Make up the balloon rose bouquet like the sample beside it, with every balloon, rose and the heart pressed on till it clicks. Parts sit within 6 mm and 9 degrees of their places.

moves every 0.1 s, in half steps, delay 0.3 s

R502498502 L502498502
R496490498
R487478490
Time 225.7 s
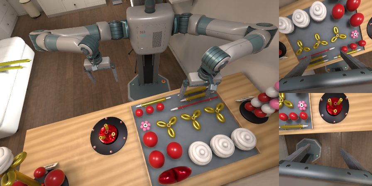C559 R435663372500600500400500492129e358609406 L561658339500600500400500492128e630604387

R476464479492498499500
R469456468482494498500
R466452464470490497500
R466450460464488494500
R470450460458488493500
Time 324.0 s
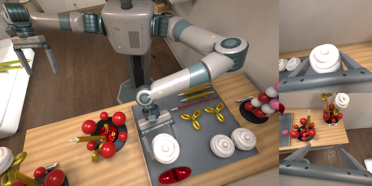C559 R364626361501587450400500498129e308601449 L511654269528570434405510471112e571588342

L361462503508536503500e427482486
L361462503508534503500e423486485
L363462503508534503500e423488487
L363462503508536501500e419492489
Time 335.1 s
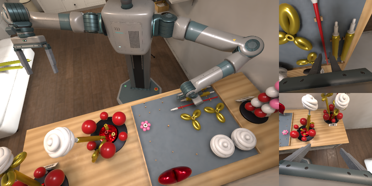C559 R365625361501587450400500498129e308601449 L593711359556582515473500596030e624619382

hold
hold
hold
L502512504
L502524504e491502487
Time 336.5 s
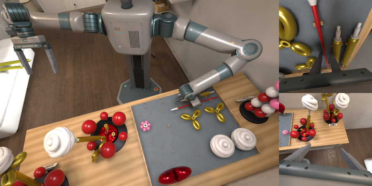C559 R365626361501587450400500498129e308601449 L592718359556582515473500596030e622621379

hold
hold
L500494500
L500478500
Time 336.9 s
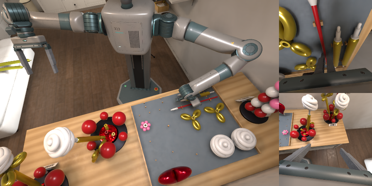C559 R365625361501587450400500498129e308601449 L592718359556582515473500596009e622621379

L498456498500500502500
L481434490499500508500
L457422475496500514500
L423428455494500521500
L400440439493500527500
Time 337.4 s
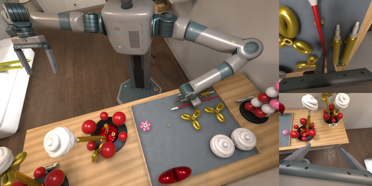C559 R365626360501587450400500498129e308601449 L592713359554582515473500596009e624619381

L385452429492500531500e467468452
L379456426490500533500e465468452
L377456426490500535500e461468451
L377456426490500535500
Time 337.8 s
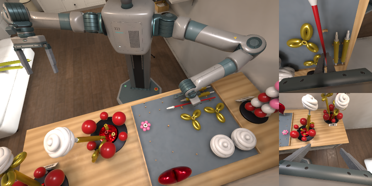C559 R365626361501587450400500498129e308601449 L577702349542590512473500596009e621614377

L379456426490500535500
L379458426490500535500
L377458428490500535500
L375456430490500535500e457486457
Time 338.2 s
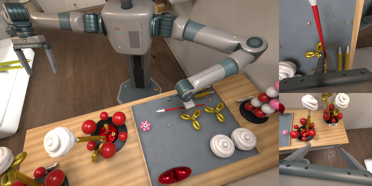C559 R365625361501587450400500498129e308601449 L559695338526596507473500596009e616610371

L374456436490500535500e456484459
L372454439490500535500
L369454447490500535500
L367454451490500535500
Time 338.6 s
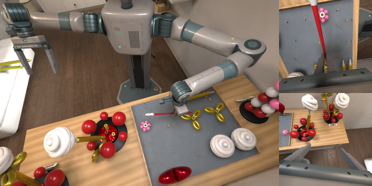C559 R365626360501587450400500498129e308601449 L538688325506600502473500596009e609608363

L364454459490500535500
L363452463488500535500e456500465
L360450470488500537500e455500467
L360450474490500537500e451498466
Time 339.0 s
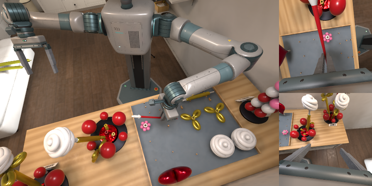C559 R365626361501587450400500498129e308601449 L512680315484599496473499596009e599606355

L361450480490500535500
L359450484490500535500
L360450488490500535500
L360450488490500535500e441514465
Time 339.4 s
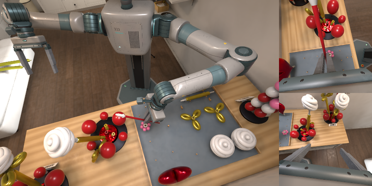C559 R365626361501587450400500498129e308601449 L488672310464593490474500596009e591605349

L360452488490500535500e441510467
L358452488490500537500
L358458490490500539500
L358466488489500541500
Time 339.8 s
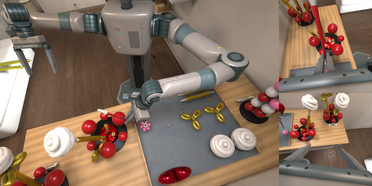C559 R364626361501587450400500498129e308601449 L467665308449585486474500596009e584607344

L370492490487500543500
Re501500494 L390518492487500543500e456578481
L430542496490500531500
L468550498
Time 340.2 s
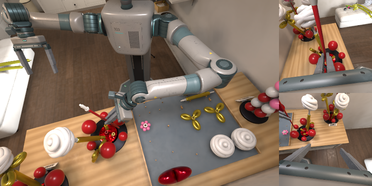C559 R364626361501587450400500498129e308601449 L443658305432571482474500596009e573610339

L494540501497500508500
hold
hold
hold
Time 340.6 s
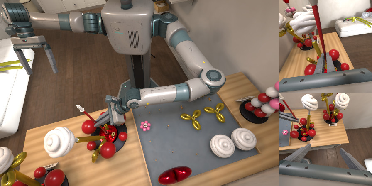C559 R364626360501587450400500498129e308601448 L431665304421558479474500597009e567623336

L502498502
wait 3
L504498502
hold
hold
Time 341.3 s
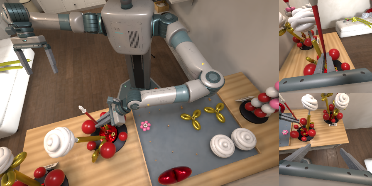C559 R364626361501587450400500498129e308601448 L431666304421557478474500597009e567624337

L504504504
L504510504
L504516504502500500500
L504516502
L502518502
L502518502
L502514502
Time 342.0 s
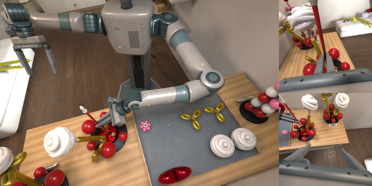C559 R364626361501587450400500498129e308601448 L431668305421557479474500597009e568626337

hold
hold
hold
L502512502
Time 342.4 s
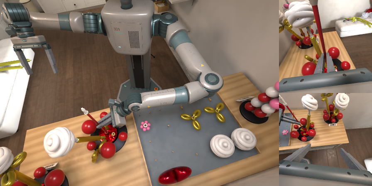C559 R364626361501587450400500498129e308601448 L431671304421557479474499597009e568627337

L502526502
L502532502
L504526502
L504516502
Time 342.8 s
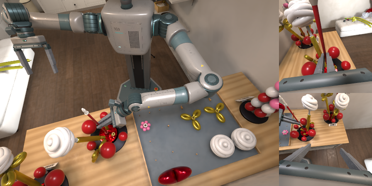C559 R364626361501587450400500498129e308601448 L431672304421557479474499597009e568628337

L504508502500500500521
L502502502
hold
hold
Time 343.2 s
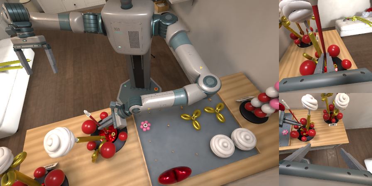C559 R364626361501587450400500498129e308601448 L431677304421557479474499597013e568631337

L504496502
L517488506
L535480510500500498540
L566480517501500490540e547462513
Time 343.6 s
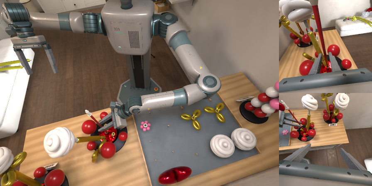C559 R364626361501587450400500498129e308601448 L431677305421558479474499597030e567631337

L594490523504500480540e558448519
L618508525507500471518e564442523
L626524526510500467500e563452527
L626544526510500463500e552462524
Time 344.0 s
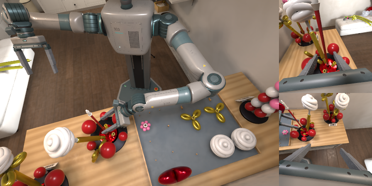C559 R364626361501587450400500498129e308601448 L438675306423560479474500596078e571629339

L622560526510500461500e544472521
L618576525510500461500
L612580523510500461500
L608588522510500461500
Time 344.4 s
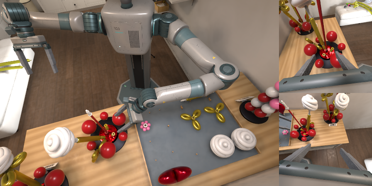C559 R365626361501587450400500498129e308601448 L461681311438576483473500596086e584619344

L602592521510500461500
L598592521510500463500e504508502
L591590518510500465500e500510500
L577574515507500471500e496506498
